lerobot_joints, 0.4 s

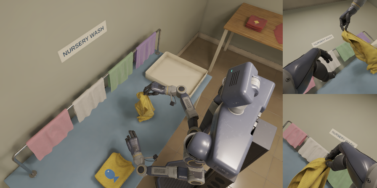R joints -77 50 105 112 34 -65 -84, 539 -69 1140, 67 30 -68, 61 30 73, 0, tips 14 36 125, 23 47 125, 6 49 126, -10 43 56, -22 42 51. L joints 26 -10 2 84 104 -64 -110, 467 174 988, 71 -47 -53, -44 29 -85, 37, tips 15 -21 124, 23 -73 125, 7 -73 125, -10 -40 66, -21 -39 59. Torso joints 738. Base. Camera 89 646 2218, 34 -51 -79, -81 -59 3
{"right_j1.pos": -77.0, "right_j2.pos": 49.7, "right_j3.pos": 105.1, "right_j4.pos": 111.9, "right_j5.pos": 34.4, "right_j6.pos": -64.8, "right_j7.pos": -84.3, "right_grip.pos": 0, "right_thumb_x.pos": 14.3, "right_thumb_y.pos": 36.2, "right_thumb_z.pos": 124.9, "right_index_x.pos": 23.0, "right_index_y.pos": 47.4, "right_index_z.pos": 124.7, "right_middle_x.pos": 5.6, "right_middle_y.pos": 49.1, "right_middle_z.pos": 126.4, "right_ring_x.pos": -10.0, "right_ring_y.pos": 42.9, "right_ring_z.pos": 55.9, "right_little_x.pos": -21.7, "right_little_y.pos": 41.5, "right_little_z.pos": 51.0, "left_j1.pos": 25.6, "left_j2.pos": -9.6, "left_j3.pos": 2.1, "left_j4.pos": 83.6, "left_j5.pos": 104.2, "left_j6.pos": -64.2, "left_j7.pos": -110.5, "left_grip.pos": 39, "left_thumb_x.pos": 15.3, "left_thumb_y.pos": -20.7, "left_thumb_z.pos": 124.2, "left_index_x.pos": 23.4, "left_index_y.pos": -72.8, "left_index_z.pos": 125.5, "left_middle_x.pos": 6.5, "left_middle_y.pos": -73.0, "left_middle_z.pos": 125.0, "left_ring_x.pos": -9.8, "left_ring_y.pos": -39.9, "left_ring_z.pos": 66.4, "left_little_x.pos": -20.9, "left_little_y.pos": -39.3, "left_little_z.pos": 59.3, "t1.pos": 737.9, "forward.pos": 0.0, "left.pos": 0.0, "turn_left.pos": 0.0}

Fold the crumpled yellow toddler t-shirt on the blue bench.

{"right_j1.pos": -71.5, "right_j2.pos": 55.4, "right_j3.pos": 97.3, "right_j4.pos": 115.8, "right_j5.pos": 25.5, "right_j6.pos": -64.7, "right_j7.pos": -78.9, "right_grip.pos": 0, "right_thumb_x.pos": 17.0, "right_thumb_y.pos": 56.8, "right_thumb_z.pos": 117.1, "right_index_x.pos": 20.5, "right_index_y.pos": 39.2, "right_index_z.pos": 121.1, "right_middle_x.pos": 5.2, "right_middle_y.pos": 38.1, "right_middle_z.pos": 120.0, "right_ring_x.pos": -10.3, "right_ring_y.pos": 42.5, "right_ring_z.pos": 56.2, "right_little_x.pos": -21.3, "right_little_y.pos": 41.5, "right_little_z.pos": 51.0, "left_j1.pos": 25.3, "left_j2.pos": -10.1, "left_j3.pos": 0.6, "left_j4.pos": 81.7, "left_j5.pos": 107.7, "left_j6.pos": -64.6, "left_j7.pos": -114.5, "left_grip.pos": 39, "left_thumb_x.pos": 14.8, "left_thumb_y.pos": -20.5, "left_thumb_z.pos": 124.3, "left_index_x.pos": 23.4, "left_index_y.pos": -72.7, "left_index_z.pos": 126.0, "left_middle_x.pos": 6.5, "left_middle_y.pos": -73.0, "left_middle_z.pos": 124.9, "left_ring_x.pos": -9.9, "left_ring_y.pos": -39.9, "left_ring_z.pos": 66.6, "left_little_x.pos": -21.2, "left_little_y.pos": -39.5, "left_little_z.pos": 59.7, "t1.pos": 736.5, "forward.pos": -0.1, "left.pos": -0.1, "turn_left.pos": 0.0}
